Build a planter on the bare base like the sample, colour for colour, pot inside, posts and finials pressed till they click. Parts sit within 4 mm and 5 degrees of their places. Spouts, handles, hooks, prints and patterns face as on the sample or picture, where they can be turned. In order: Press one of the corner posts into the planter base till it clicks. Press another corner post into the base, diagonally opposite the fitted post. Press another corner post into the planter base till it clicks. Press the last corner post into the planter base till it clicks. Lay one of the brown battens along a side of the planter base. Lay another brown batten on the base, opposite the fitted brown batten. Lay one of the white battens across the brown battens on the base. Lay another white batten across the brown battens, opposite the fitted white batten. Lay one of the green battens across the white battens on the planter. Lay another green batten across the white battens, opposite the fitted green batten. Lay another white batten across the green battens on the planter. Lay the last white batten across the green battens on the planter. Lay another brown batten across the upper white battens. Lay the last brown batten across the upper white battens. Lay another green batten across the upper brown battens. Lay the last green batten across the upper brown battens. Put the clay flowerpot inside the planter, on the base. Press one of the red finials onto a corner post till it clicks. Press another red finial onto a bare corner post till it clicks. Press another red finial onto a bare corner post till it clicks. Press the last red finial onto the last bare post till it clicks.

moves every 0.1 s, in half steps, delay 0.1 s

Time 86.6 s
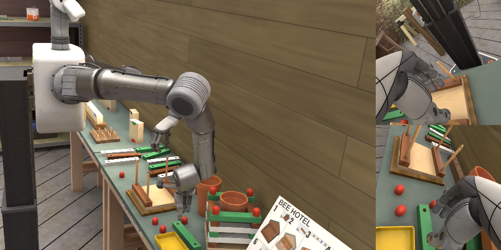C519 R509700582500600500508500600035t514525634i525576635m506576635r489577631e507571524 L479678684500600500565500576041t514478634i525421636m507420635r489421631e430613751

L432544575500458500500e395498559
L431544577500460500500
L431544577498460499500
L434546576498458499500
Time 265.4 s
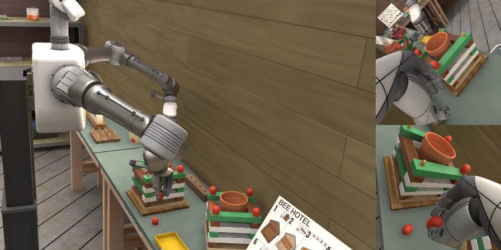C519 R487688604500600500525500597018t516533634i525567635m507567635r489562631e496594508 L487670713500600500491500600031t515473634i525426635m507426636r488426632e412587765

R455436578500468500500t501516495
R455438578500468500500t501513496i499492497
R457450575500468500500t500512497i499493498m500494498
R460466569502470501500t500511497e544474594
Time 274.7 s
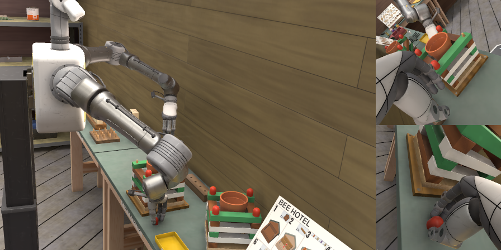C519 R484723606500600500517500599018t516533634i525566636m506568636r489561632e496616518 L487670713500600500491500600031t515473634i525426635m507426636r488426632e412587766

Rt501511497m500495498
Rt501511497
R498494499t501512497
R498470499t501512497
R498440499t501512497
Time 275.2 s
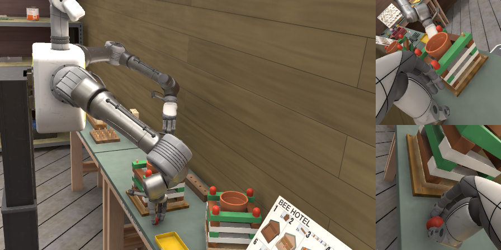C519 R485721606500600499517500599018t516533634i525566636m506567635r489561632e497614517 L487671713500600500491500600031t515473634i525426635m507426636r488426631e412587766

R498408499t501512497
R498390499t501512496
R497380501t501514496i499492497m500494498
R497378501t501516495i499491497e517400493
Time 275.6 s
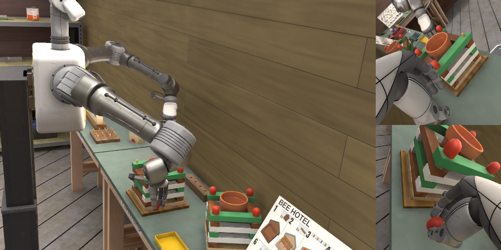C519 R485701606501600500517500599017t516533634i525566635m506567635r489561632e499599513 L487670713500600500491500600031t515473634i525426635m507426636r488426632e412587766

R496378503t501517495
R493380508t501516495i498491497
R484390530t501516495
R472408555t501516495m500493497
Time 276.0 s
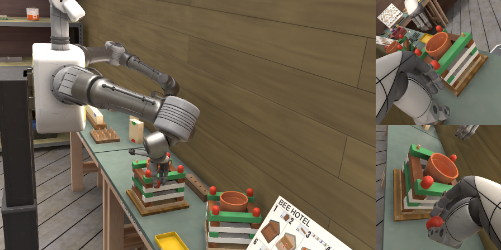C519 R484677608501600500517500599017t516533634i525566635m506568635r489561632e501582512 L487670713500600500491500600031t515473634i525426635m507426636r488426632e412587766

R458444582t501516495
R451478599t501516495
R448502608t501516495e552566623
R447510610t501516495e541570634
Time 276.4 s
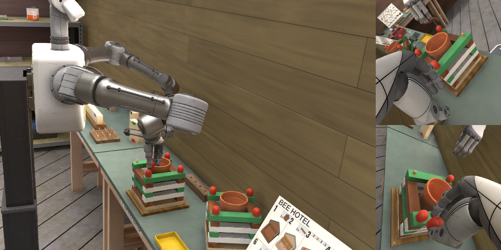C519 R475670627500600499517501599017t516533634i525566635m507567635r489561632e510589531 L487671713500600500491500600031t515473634i525426635m507426636r488426632e412587766

R446512609t501516495e530568634
R445512607t501516495e516564634
R446512605t501516495
R449514599t501516495
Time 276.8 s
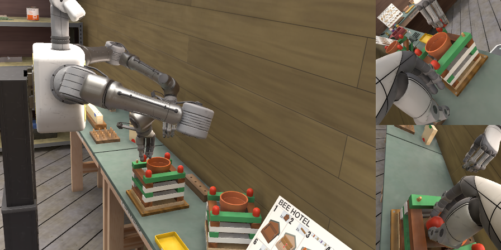C519 R464673649500600499517501599017t516533634i525566635m507567635r489561632e514602559 L487671713500600500491500600031t515473634i525426635m507426636r488426632e412587766

R461518577t501516495
R473522549t501516495
R487516520t501516495
Rt500513497i499492498m500494498
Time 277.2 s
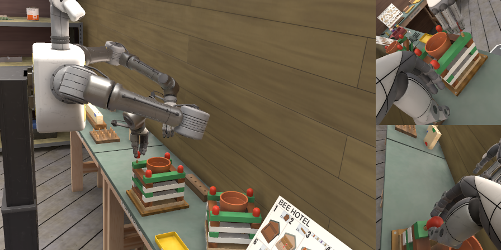C519 R458677662500600499517501599017t516533634i525566635m507567635r489561632e512609573 L487671714500600500491500600031t515473634i525426635m507426636r488426631e412587766

Rt500511497i499494498m500495498
R499498497t500511497
R498500499t500511497
R499504497t500511497
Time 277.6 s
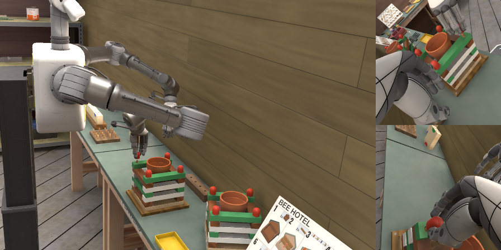C519 R458677662500600500517500599018t516533634i525566635m507567635r489561632e512609573 L487670713500600500491500600031t515473634i525426635m507426636r488426632e412587766

R500508496t500511497
R501510494t500511497
R498510495t500511497
R498510495t500511497
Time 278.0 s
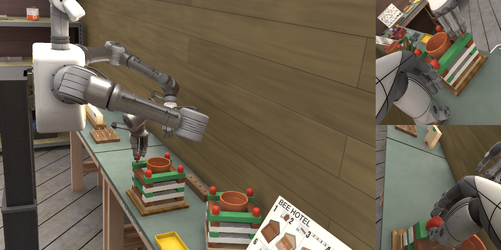C519 R458679661500600500517500599018t516533634i525566635m507567635r489561632e511610573 L487671713500600500491500600031t515473634i525426635m507426636r488426632e412587766

R499510497502500501500t500511497
R499512497t500511497
R499510497t500511497
Rt500511497
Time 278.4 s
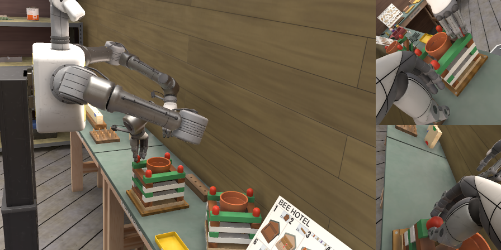C519 R459682661500600500517500599018t516533634i525566635m507567635r489561632e511612572 L487671713500600500491500600031t515473634i525426635m507426636r488426632e412587766

R497500496t500511497
Rt500511497
Rt500511497
R499500497t500516495i499491497m499493497
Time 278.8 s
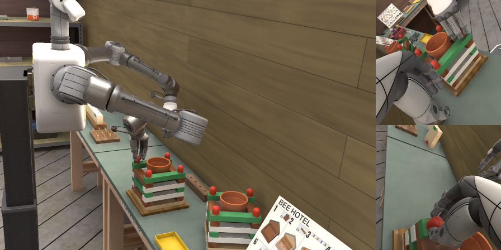C519 R458682661500600500517500599018t516533634i525566635m507567635r489561632e511612572 L487671713500600500491500600031t515473634i525426635m507426636r488426632e412587766

R499506497t502525491i498486495m499490496
R499512497t502528489i498485494m499489495
R499516497t502529489i498484494
R499520497t503533486i497482493m500488495
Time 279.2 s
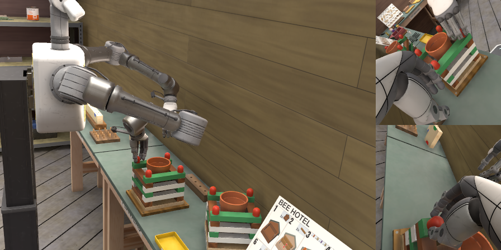C519 R458683661500600501517499599016t516534634i525565635m506567634r489561632e511612572 L487670713500600500491500600031t515473634i525426635m507426636r488426632e412587766

Rt505538483i496479492
Rt505540481i496478491m500487496
Rt505539481
Rt505539481i498477490
